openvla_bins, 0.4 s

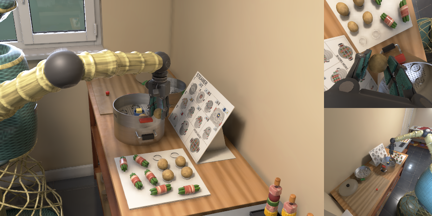R -13 19 1567, -2 89 45, -89 -22 40, 45. Base. Camera 927, 3 -89 -45

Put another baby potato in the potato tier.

69 97 157 127 154 143 99 128 128 128
